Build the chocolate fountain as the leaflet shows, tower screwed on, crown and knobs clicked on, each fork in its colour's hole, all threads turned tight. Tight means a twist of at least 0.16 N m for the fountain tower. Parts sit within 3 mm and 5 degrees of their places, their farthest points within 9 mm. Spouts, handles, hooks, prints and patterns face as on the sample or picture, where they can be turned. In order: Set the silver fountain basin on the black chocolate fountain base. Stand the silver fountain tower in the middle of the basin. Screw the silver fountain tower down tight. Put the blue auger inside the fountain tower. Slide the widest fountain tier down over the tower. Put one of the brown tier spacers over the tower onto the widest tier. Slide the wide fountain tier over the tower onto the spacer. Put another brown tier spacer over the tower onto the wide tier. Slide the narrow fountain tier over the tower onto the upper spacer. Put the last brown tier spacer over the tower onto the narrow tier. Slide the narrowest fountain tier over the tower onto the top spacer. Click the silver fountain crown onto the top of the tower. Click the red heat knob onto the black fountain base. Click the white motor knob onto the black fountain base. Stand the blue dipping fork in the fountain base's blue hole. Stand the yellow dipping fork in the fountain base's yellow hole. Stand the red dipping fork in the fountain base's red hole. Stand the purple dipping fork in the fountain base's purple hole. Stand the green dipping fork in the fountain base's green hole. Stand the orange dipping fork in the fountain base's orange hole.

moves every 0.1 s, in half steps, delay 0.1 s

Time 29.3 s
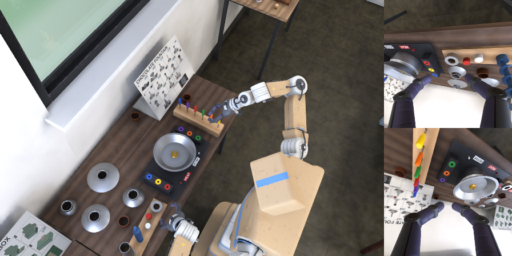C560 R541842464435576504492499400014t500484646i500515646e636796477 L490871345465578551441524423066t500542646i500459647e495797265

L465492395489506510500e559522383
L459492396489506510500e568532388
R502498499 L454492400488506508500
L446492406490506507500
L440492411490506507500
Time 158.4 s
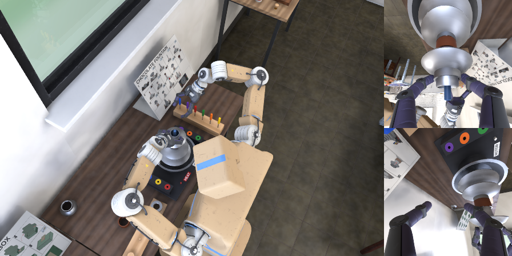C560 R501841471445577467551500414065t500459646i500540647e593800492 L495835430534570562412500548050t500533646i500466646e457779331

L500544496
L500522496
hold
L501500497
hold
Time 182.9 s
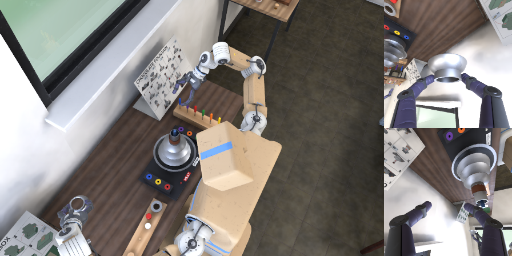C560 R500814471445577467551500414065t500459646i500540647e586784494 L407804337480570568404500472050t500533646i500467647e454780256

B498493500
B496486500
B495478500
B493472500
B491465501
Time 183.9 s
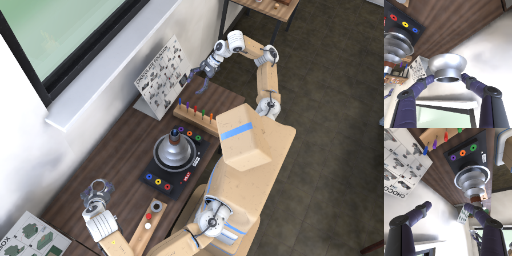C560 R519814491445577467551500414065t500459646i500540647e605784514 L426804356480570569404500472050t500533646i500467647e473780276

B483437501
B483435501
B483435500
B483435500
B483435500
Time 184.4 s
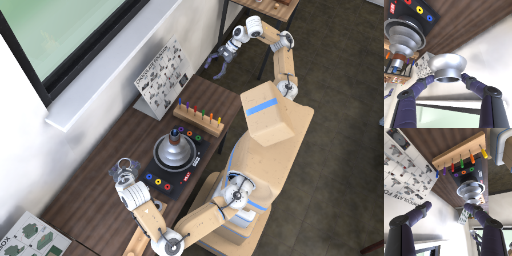C560 R542814516445577467552500414065t500459646i500540647e628784538 L449804381480570568404500472050t500533646i500467647e497780300

B483435501
B484437501
R504498498 B484440500
B485443500
B486446500
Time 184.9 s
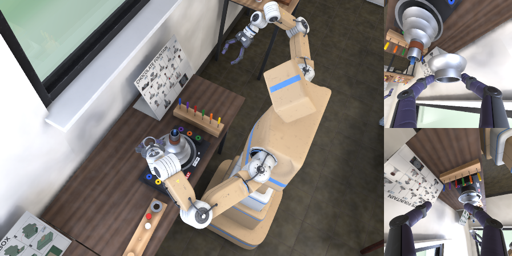C560 R566814541445577467552500414065t500459646i500540647e651784563 L473804406480570568404500472050t500533646i500467647e520780325

B487451501
B489457501
B490462500
B491467500
B493474500
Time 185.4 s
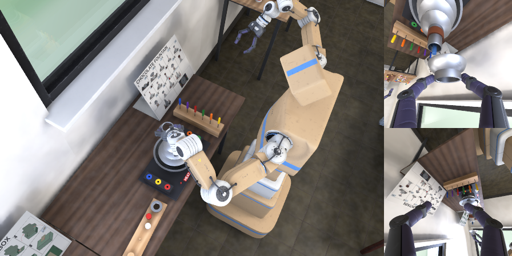C560 R583815559445577466552500415065t500459646i500540647e668784582 L490804424480570568404500472050t500533646i500467647e538780344

B496481500
B497488500
B499495500
hold
hold
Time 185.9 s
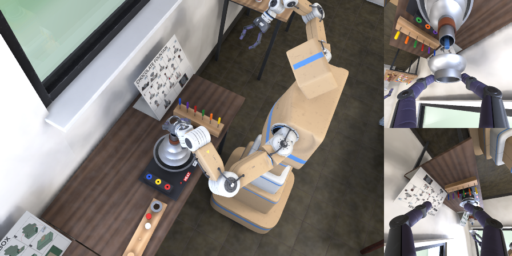C560 R589815566445577466552500415065t500459646i500540647e675784589 L496804431480570568404500472050t500533646i500467647e544780350

hold
hold
L504532500e508506489
L504564498498502501500
L503552496
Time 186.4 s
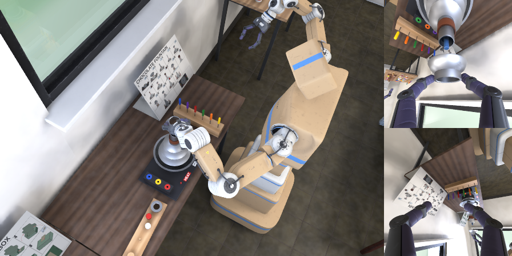C560 R589814566445577467552500415065t500459646i500540647e675784589 L496807431480570568404500472050t500533646i500467647e545780349

L503522496
hold
hold
hold
hold
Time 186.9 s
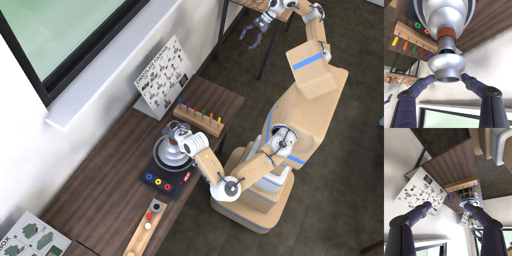C560 R589814566445577467552500415065t500459646i500540647e675784589 L496814430480571568404499473050t500533646i500467647e546783347

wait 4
L503496501
hold
hold
hold
L504506498
L505516497
L505530497
L503538496
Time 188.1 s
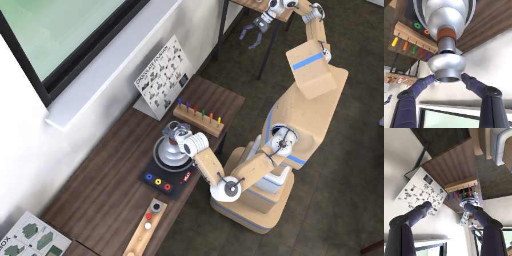C560 R589814566445577467552500415065t500459646i500540647e675784589 L496816431480571568404499473050t500533646i500467647e546783347

L503540496
L504534498
L504532498
L504534498
L504536498
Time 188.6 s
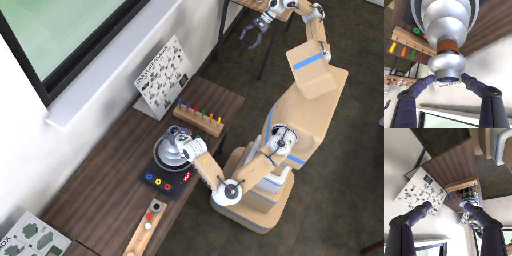C560 R589814566445577467552500415065t500459646i500540647e675784589 L497825430480571568404499473050t500533646i500467647e548787345

L502532499
L503524501
L503514501
L503504501
L503500501
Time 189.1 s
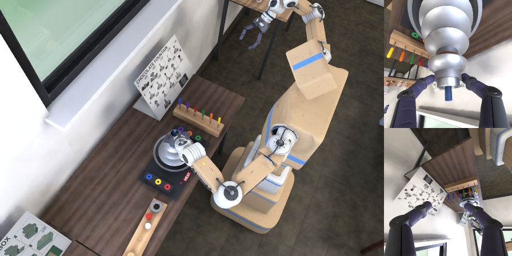C560 R589814565445577467552500415065t500459646i500540647e675784589 L497834430480571568404500473049t500533646i500467647e549789343

hold
hold
Lt500494499i500508499
Lt500498500i500503500
Lt500501500i500499500
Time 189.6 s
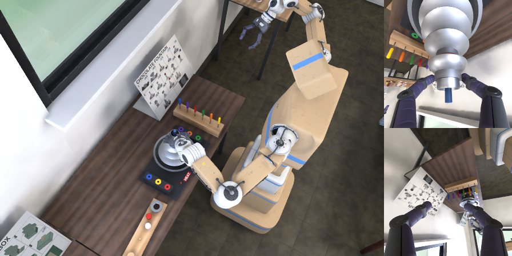C560 R589814565445577467552500415065t500459646i500540647e675784589 L497834430480571568404500473050t500533646i500467647e549789343

Lt500503500i500497500
Lt500505500i500495500
Lt500516500i500485500
Lt500513500i500487500
Lt500508499
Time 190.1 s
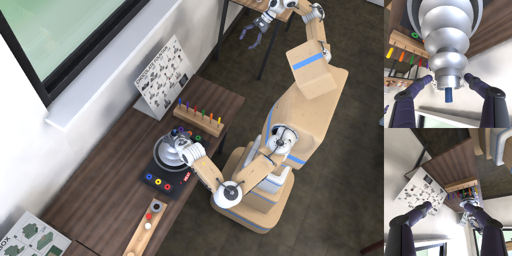C560 R589814566445577467552500415065t500459646i500540647e675784589 L497834430480571568404499473064t500541647i500461647e549789344

Li500497499
hold
L503496496
L506488488
L508476479
L513462463499494498500
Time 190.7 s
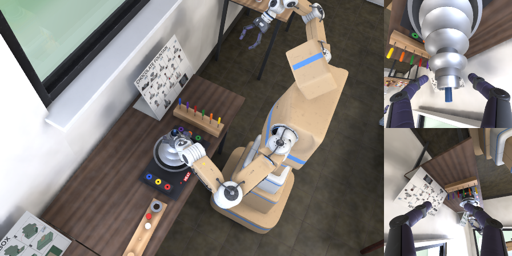C560 R589814566445577467552500415065t500459646i500540647e675784589 L497834430480571568404499473081t500549646i500452646e549789343

L517456448499486498500
L512478437498476496500
L501512437498468496500
L490542438497462495500
L487560440496460495500
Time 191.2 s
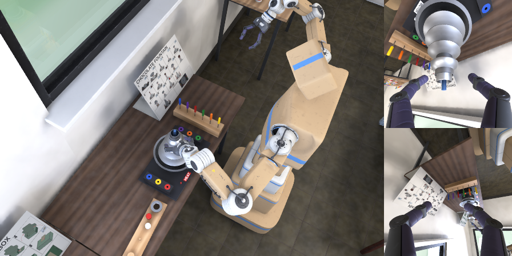C560 R589814566445577467552500415065t500459646i500540647e675784589 L498828416471572563409501458081t500549646i500452646e558788335

L487570440496460497500
L487572440496462497500
L486572438498462496500
L485570441498462496500
L484572439496460497500
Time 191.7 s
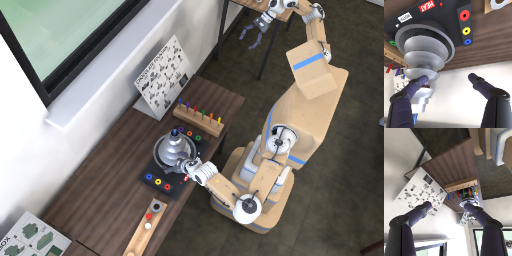C560 R589814565445577467552500415065t500459646i500540647e675784589 L494846400455575549429503430081t500549646i500452646e566789330

L485570441496460497500
L485570441496460495500
L486568443496462497500
L485570441496462497500
L483570442496460497500
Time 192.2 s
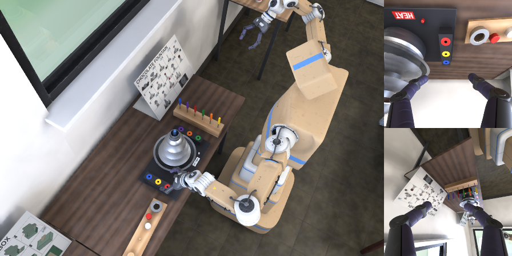C560 R589814566445577467552500415065t500459646i500540647e674784589 L488866384444578528458503409081t500549646i500452646e566790330

L483572442496460495500
L484570443497462495500
L487562449496466497500
L491550458497472499500
L493534468497478499500
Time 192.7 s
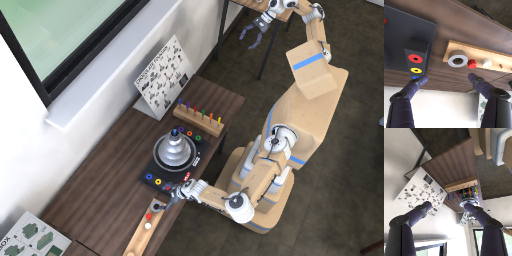C560 R589814565445577467552500415065t500459646i500540647e674784589 L483884369441580507490501400081t500549646i500452646e560795334

L497520479499486498500
L498508492
L502500499
hold
hold
